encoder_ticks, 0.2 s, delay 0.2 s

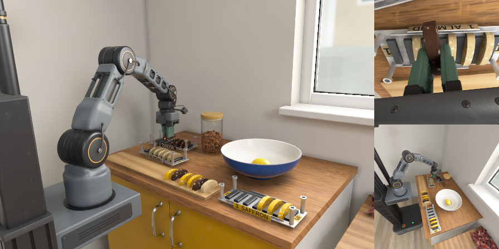R joints -14 30 92 0 58 12, 537 114 996, -1 -1 -100, 4 -100 1, 13. Torso joints 518. Base. Camera -378 -805 1362, 73 64 -24, 65 -76 -3
1894,2393,3097,2042,2712,2181,13,518,0,0,2048

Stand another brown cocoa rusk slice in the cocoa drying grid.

1837,2602,2763,2044,2834,2220,11,518,0,0,2048
